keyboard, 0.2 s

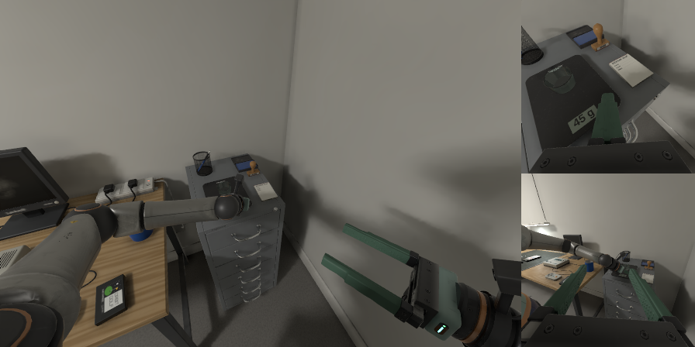R 135 281 179, -75 7 65, 66 14 74, 80. L -62 520 529, 14 63 77, 99 0 -17, 0. Camera 569, 0 59 80, 100 0 0

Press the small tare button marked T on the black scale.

L> d1 f2 w1
